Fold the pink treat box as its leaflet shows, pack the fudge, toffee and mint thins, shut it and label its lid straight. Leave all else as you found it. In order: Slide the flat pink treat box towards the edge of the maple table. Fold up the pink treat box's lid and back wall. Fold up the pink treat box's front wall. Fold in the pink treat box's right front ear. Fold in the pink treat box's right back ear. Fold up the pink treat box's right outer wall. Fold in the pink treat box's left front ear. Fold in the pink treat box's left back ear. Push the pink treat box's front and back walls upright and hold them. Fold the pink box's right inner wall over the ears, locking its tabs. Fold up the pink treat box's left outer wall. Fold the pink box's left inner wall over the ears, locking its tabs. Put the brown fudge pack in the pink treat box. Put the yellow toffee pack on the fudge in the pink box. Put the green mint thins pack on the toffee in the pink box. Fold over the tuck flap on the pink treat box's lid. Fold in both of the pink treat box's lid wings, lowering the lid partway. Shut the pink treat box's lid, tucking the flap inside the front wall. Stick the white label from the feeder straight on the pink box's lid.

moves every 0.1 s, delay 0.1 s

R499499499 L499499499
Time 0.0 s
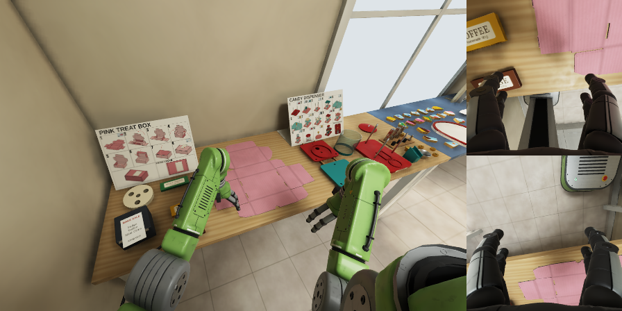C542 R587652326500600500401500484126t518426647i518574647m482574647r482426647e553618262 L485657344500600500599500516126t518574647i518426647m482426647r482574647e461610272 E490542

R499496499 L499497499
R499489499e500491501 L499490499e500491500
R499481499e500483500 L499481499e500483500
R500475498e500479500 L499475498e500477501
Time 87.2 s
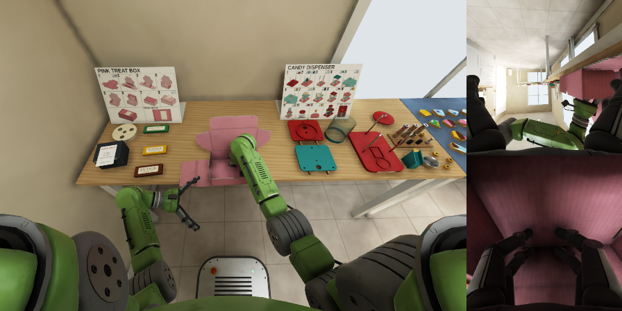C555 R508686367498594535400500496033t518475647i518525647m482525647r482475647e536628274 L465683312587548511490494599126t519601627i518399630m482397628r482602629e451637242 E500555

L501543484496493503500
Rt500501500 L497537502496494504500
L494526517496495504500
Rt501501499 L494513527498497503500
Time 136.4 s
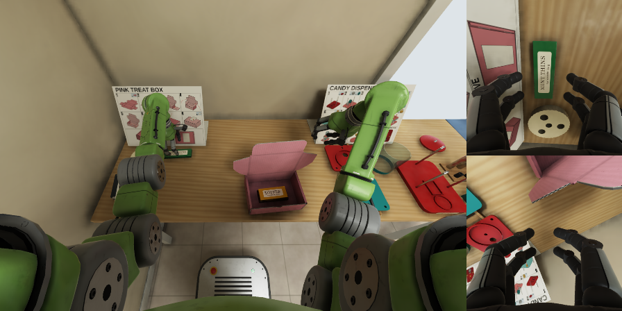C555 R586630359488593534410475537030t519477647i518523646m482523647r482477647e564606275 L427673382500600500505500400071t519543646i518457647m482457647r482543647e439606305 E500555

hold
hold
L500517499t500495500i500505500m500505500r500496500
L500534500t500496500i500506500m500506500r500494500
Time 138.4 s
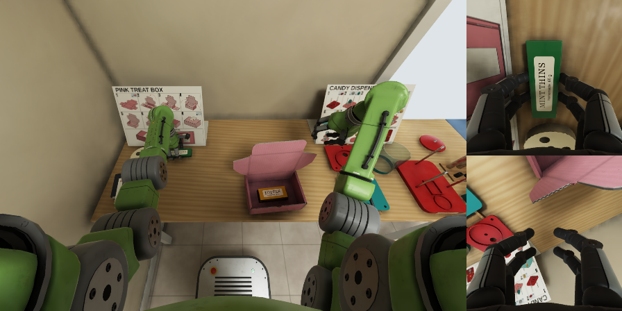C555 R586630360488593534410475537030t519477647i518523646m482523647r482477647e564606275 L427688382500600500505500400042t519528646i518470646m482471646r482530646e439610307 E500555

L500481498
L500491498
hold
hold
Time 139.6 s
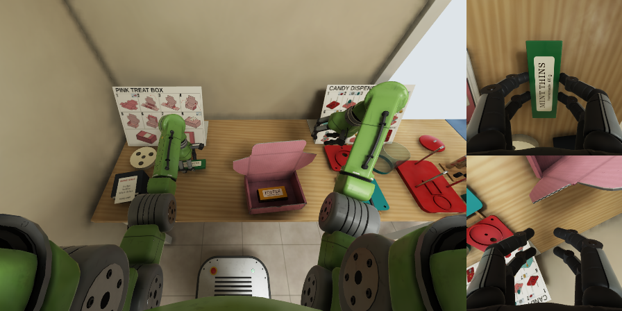C555 R585630360488593534410475537030t519477647i518523646m482523647r482477647e564606276 L451678357506600497503497400042t519528646i518470646m482471646r482530646e448617283 E500555

L538490461498500497500
L538489462
L539489462498500499500
L541489463498500499500e506501476
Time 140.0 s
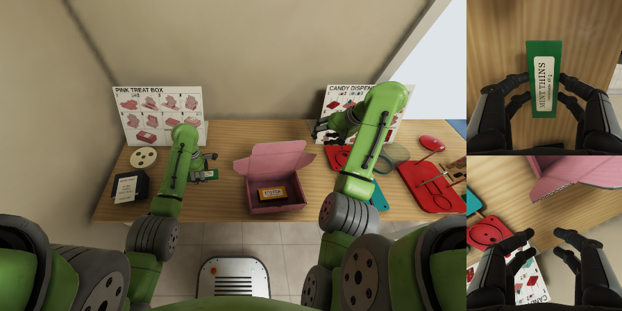C555 R585630360488593534410475537030t519477647i518523646m482523647r482477647e564606276 L467674341508600496503496400042t519528646i518470646m482471646r482530646e452617268 E500555

L542489465
L543490468
L545489470499499499500
L546490472
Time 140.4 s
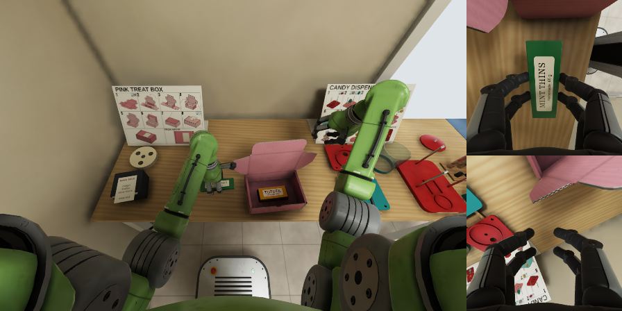C555 R585629360488593534410475537030t519477647i518523646m482523647r482477647e564606276 L485669327509600495503495400042t519528646i518470646m482471646r482530646e454616258 E500555

L548490476500499500500
L550491480500498501500
L552493485500498501500
L553494491501498501500
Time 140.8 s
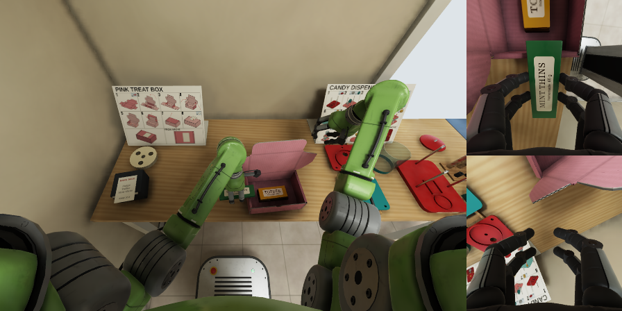C555 R585629360488593534410475537030t519477647i518523646m482523647r482477647e564606276 L505665318507600496505495400042t519528646i518470646m482471646r482530646e458613256 E500555

L554496498501498502500
L553498505501498502500
L552500512502498502500
L549504517502498502500
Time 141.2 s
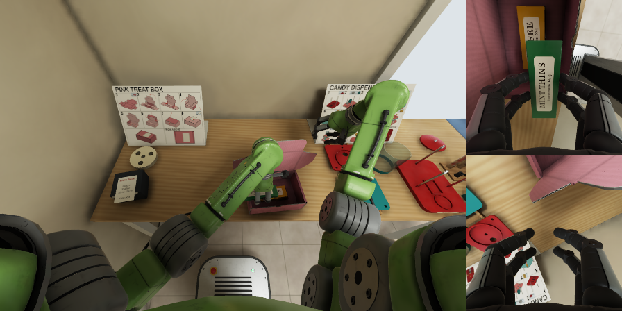C555 R585629360488593534410475537030t519477647i518523646m482523647r482477647e564606276 L527665318503600497508497400042t519528646i518470646m482471646r482529646e469609264 E500555

L538515516502499502500
L526527512502499501500
L512530506
L502525502t500491498i500513497m500513497r500488498
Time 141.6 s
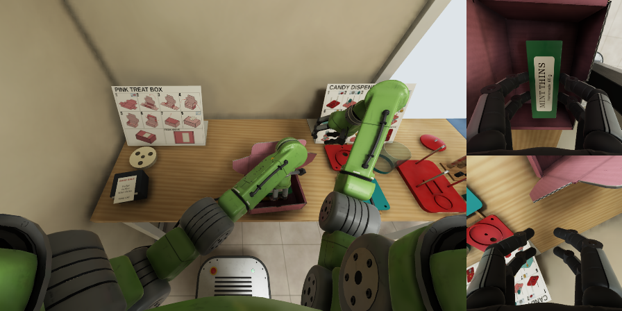C555 R585629360488593534410475537030t519477647i518523646m482523647r482477647e563606276 L542674324499600499510499401042t519528646i518470646m482471646r482529646e484609273 E500555

L498514500t500497499i500504499m500504499r500496499
L498504499t500501500i500499500m500499500r500501500
Lt500501500i500499500m500499500r500501500
Lt500501500i500499500m500499500r500501500
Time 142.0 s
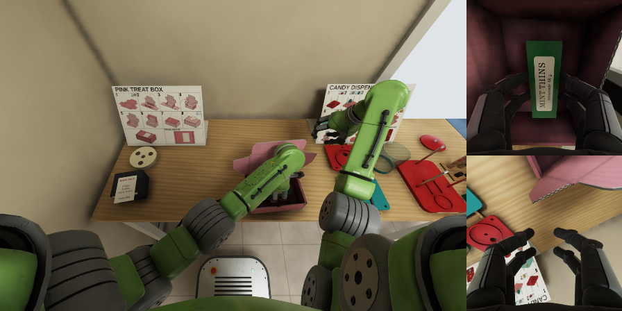C555 R585629360488593534410475537030t519477647i518523646m482523647r482477647e564606276 L542678324500600499510499401046t519530646i518469646m482470647r482531646e485611273 E500555

Lt500502500i500498500m500498500r500502500
Lt500505500i500495500m500495500r500505500
Lm500495500
Li500497500r500502500
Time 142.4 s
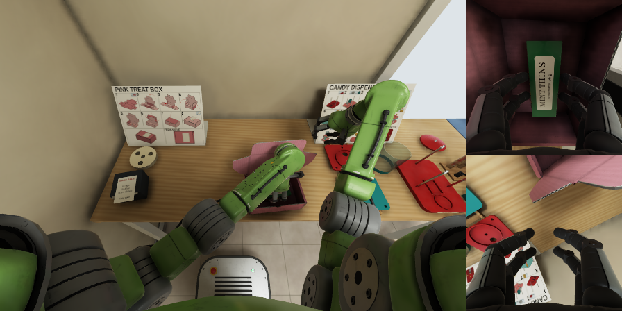C555 R585629360488593534410475537030t519477647i518523646m482523647r482477647e564606276 L542678324500600499510499401053t519534646i518465646m482466647r482534646e484611273 E500555

L499500499i500499500
hold
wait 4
L498498499
hold
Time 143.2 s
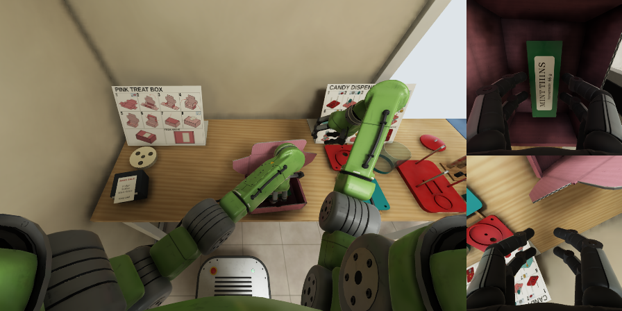C555 R585629360488593534410475537030t519477647i518523646m482523647r482477647e564606276 L542678324500600499510499401056t519536646i518464646m482464647r482536646e484611273 E500555

L498499499
hold
hold
R488498507497505505500t500502500i500498500m500498500r500501500 L499481499
R477498516493509510500t500504499i500495499m500494499r500505499 L499463497t500497500i500503500m500503500r500497500
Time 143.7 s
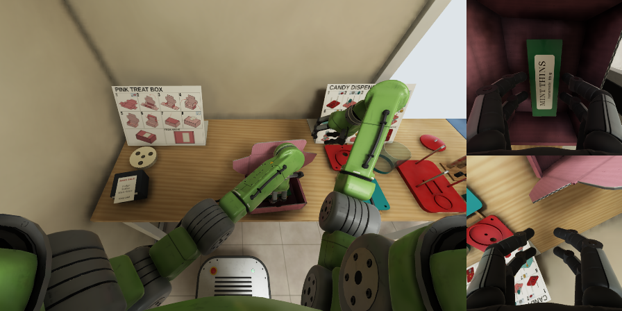C555 R585629360488593534410475537030t519477647i518523646m482523647r482477647e564606276 L542678324500600499510499401056t519536646i518464646m482464647r482536646e484611273 E500555

R473497520492511512500t500502500i500498500m500498500r500501500 L499458485t500492500i500508500m500508500r500492500
R473498520492511512500 L499465474t500488500i500512500m500512500r500488500
R473497518492511512500 L499478479t500489500i500512500m500512500r500488500
R475496517492511512500 L499491490t500497499i500504499m500505499r500496499
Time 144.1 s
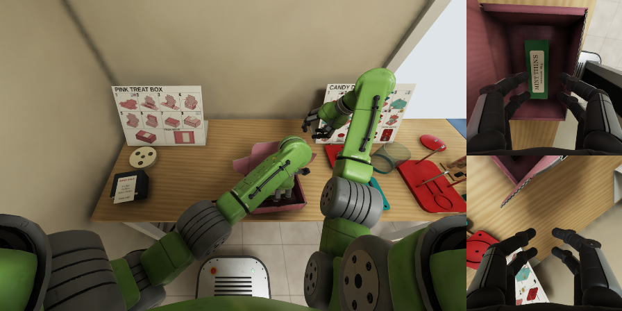C555 R575629368477594526422466552025t519479647i518520646m482520647r482479646e564598284 L542663319501600500510500401042t519528647i518471647m482471647r482529646e482605269 E500555

R476496518492510513500 Lt500493498i500510497m500510497r500490497
R477497518491510513500 Lt500501500i500500501m500501500r500500501
R478497517491510513500e503487521 Lt500496499i500505499m500505499r500495499
R478495516491510513500e503491521 Lt500501501i500499501m500499501r500501501
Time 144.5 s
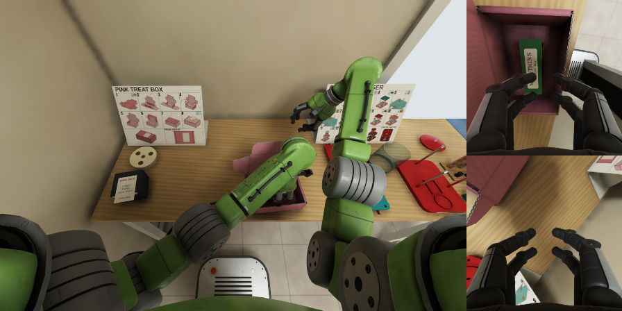C555 R565628376463591518438461568025t519479647i518521646m482521647r482479646e564591293 L542661317500600500510500401025t519521645i518480645m482480645r482520645e482604269 E500555

R479493514491509513500e504493520 Lt500499500i500503499m500503500r500497499
R481493512491508513500e504493519 Lt500495499i500509498m500508498r500491498
R482493511491508512500e505493518 Lt500499500i500501500m500501500r500499500
R483492510490508512500e505492517 Lt500502501i500496501m500496501r500504501
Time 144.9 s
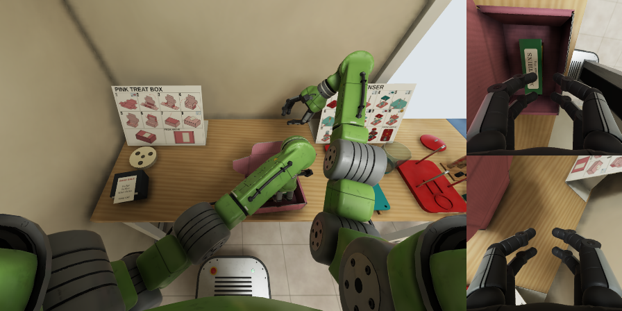C555 R556625382448585512456462581025t519479647i518521646m482521647r482479646e566586302 L542661316500600499510499401021t519519645i518483645m482483645r482517645e482604268 E500555

R485491509490508513500e505492516 Li500494502m500494502r500506502
R487491508489508513500e506494516 Le501499501
R488491506489508512500e506493514
R488489505489508512500e505493513
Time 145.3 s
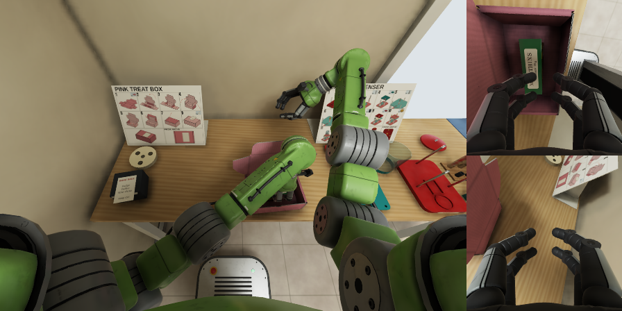C555 R549622386434575506472469591025t519479647i518521646m482521647r482479646e568582309 L542660316500600499510499401026t519521646i518479646m482480646r482520646e482604268 E500555

R489489504489508512500e506495512 Le501499501
R491489503488508512500e506495511
R492488502488507512500e506495511 Le501498501
R492489501488507512500e505496509
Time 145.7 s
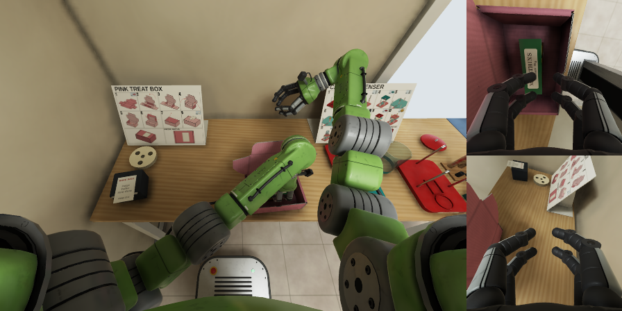C555 R545617389422563502488482598025t519479647i518521646m482521647r482479646e570579313 L542660316500600499510499401026t519521646i518479647m482479647r482520646e482603268 E500555

R493488501488507512500e505498507 Le501498501
R494488500488507511500
R496492499493504506500
hold
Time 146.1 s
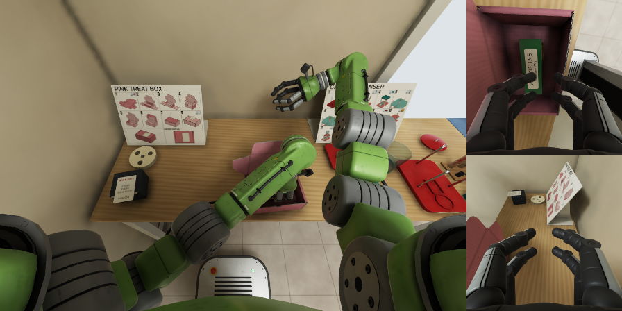C555 R542612390413549500499499600025t519479647i518521646m482521647r482479646e572578316 L542660316500600499510499401026t519521646i518479647m482479647r482520646e481602268 E500555

R498499497500500500500
hold
B499499500
B496495501
B489487504
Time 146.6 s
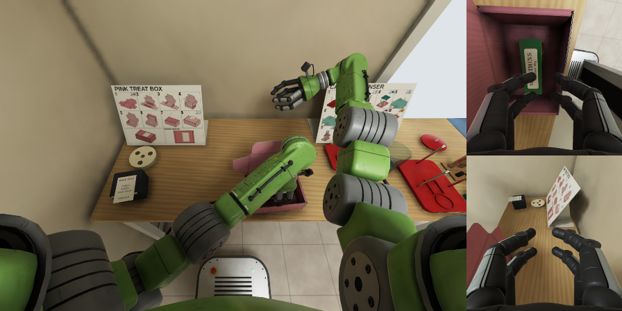C555 R542611390412547500501501600025t519479647i518521646m482521647r482479646e573577316 L542660316500600499510499401026t519521646i518479647m482479647r482520646e482602268 E500555

B481478506
B473469509
B467461511
B462455512
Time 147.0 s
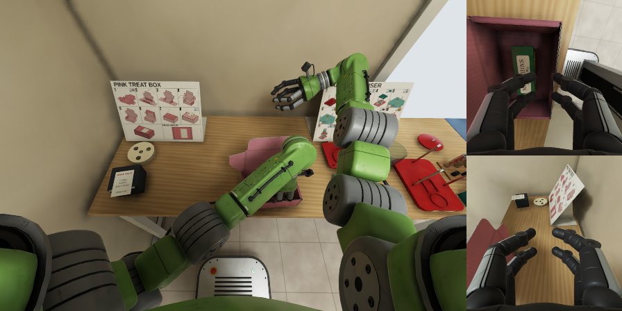C556 R542611389412548500501501600025t519479647i518521646m482521647r482479646e576577313 L543660315501600499510499401026t519521646i518479647m482479647r482520646e485602264 E500555

B459452513
B457450514
B457449515
B458450514
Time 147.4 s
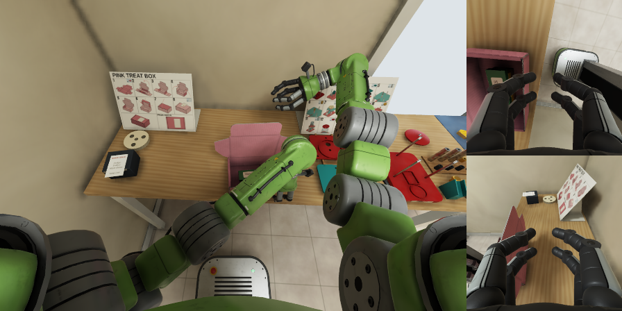C555 R542611390412547500501501600025t519479647i518521646m482521647r482479646e572577316 L542660316500600499510499401026t519521646i518479647m482479647r482520646e481602268 E500555

B461454513
B464459512
B470466510
B477473507
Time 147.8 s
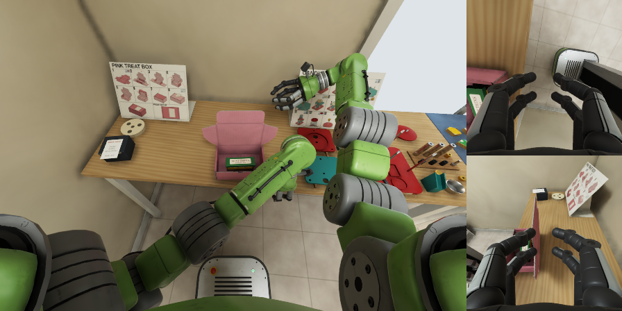C555 R541611390412547500501501600025t519479647i518521646m482521647r482479646e571577317 L541660317500600500510500401026t519521646i518479647m482479647r482520646e480602269 E500555

B485482505
B493491503
hold
hold
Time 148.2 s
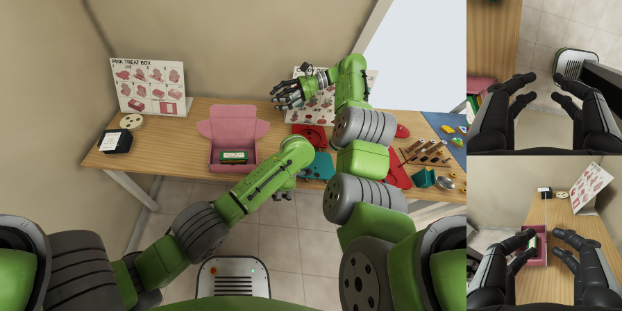C555 R541611391412547500501501600025t519479647i518521646m482521647r482479646e570577318 L541660317500600500510500401026t519521646i518479647m482479647r482520646e480602270 E500555

hold
hold
hold
hold
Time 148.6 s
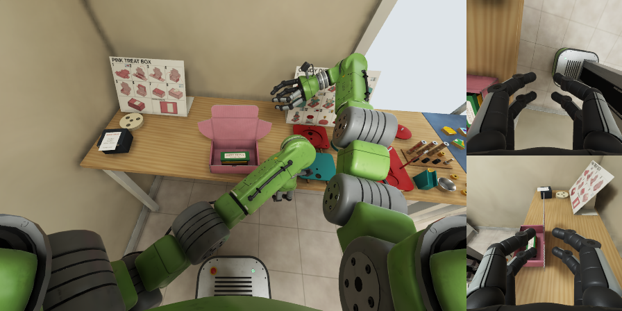C556 R542611390412547500501501600025t519479647i518521646m482521647r482479646e573577315 L542660316500600499510499401026t519521646i518479647m482479647r482520646e482602267 E500555

hold
hold
R496499499500500500500
R497499499
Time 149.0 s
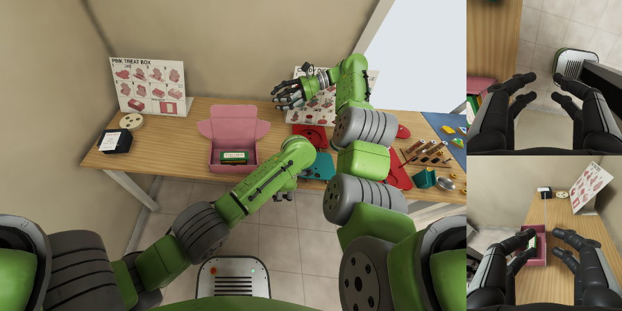C555 R542611390412547500501501600025t519479647i518521646m482521647r482479646e572577317 L542660317500600499510499401026t519521646i518479647m482479647r482520646e481602268 E500555

R493503498 L495498504501500498500
R478515497 L485493521504501492500
R466523497 L473488537506503486500
R474517497 L466482543506503484500
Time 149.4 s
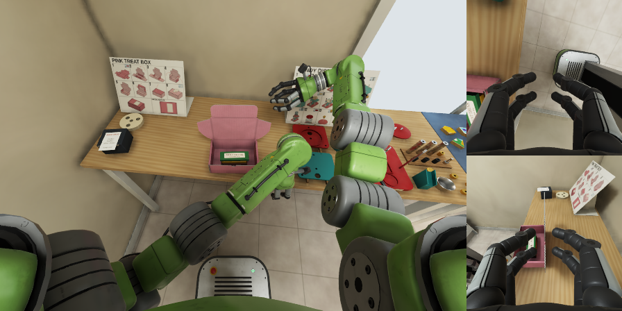C555 R538614390412547500501501600025t519479647i518521646m482521647r482479646e570580316 L539659320505600501510501400026t519521646i518479647m482479647r482520646e478603268 E500555

L463478540506503484500
L463474536506503485500
R501498498 L464471532505503486500
L464469529504503487500
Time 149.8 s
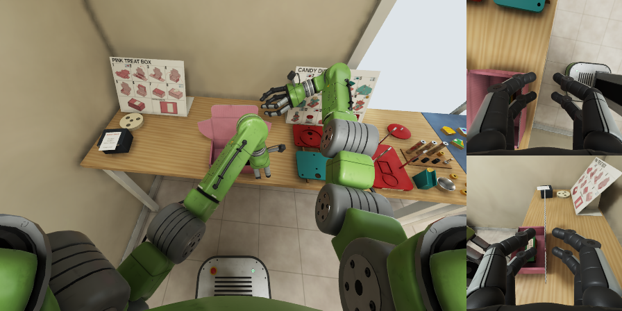C555 R532618390412547500501501600025t519479647i518521646m482521647r482479646e568584315 L526650338528595509506507400026t519521646i518479647m482479647r482520646e467606269 E500555

L462468527503503488500
L461466526503503488500
L460466525502503487500
L459466524501503487500
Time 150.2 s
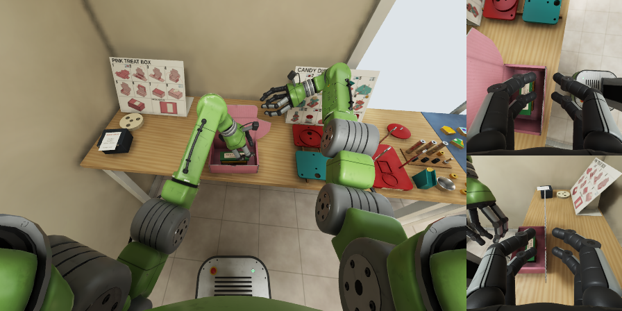C555 R532618390412547500501501600025t519479647i518521646m482521647r482479646e567584315 L509634352549587512503512401026t519521646i518479647m482479647r482520646e457602274 E500555

L459467523500503488500
L459467524500503488500
L459469525499502487500
L458473527498502486500
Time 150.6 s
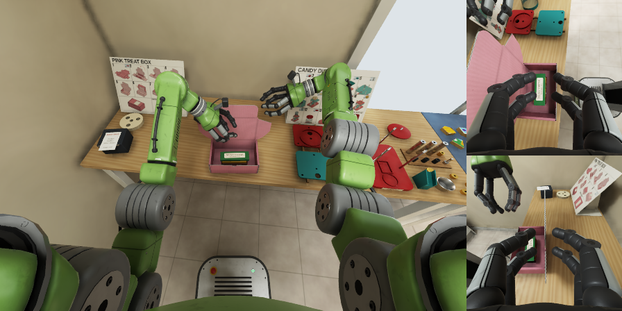C555 R532618390412547500501501600025t519479647i518521646m482521647r482479646e568584315 L492620363564576509501511401026t519521646i518479647m482479647r482520646e449594284 E500555

L458479531497502486500
L460489537496502485500
L465499539496502484500
L475508536496500486500
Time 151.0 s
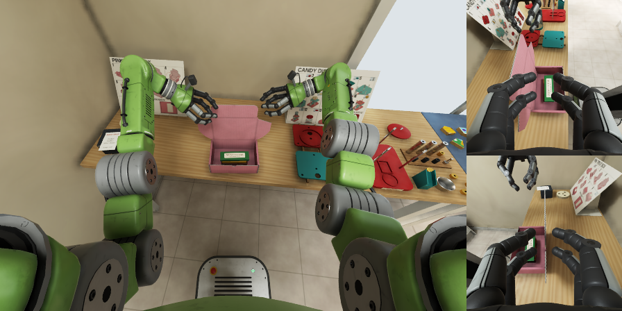C555 R532618390412547500501501600025t519479647i518521646m482521647r482479646e568584315 L478613375578563503499506400026t519521646i518479647m482479647r482520646e441587297 E500555

L483514531496499489500
L489515525496499492500
L495509513498499495500
L499503503
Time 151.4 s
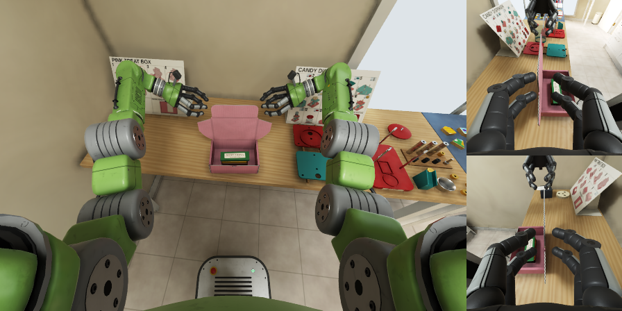C556 R532618390412547500501501600025t519479647i518521646m482521647r482479646e568584314 L469618389588548498499499400026t519521646i518479647m482479647r482520646e432581314 E500555

hold
L502499498501500501500
hold
hold
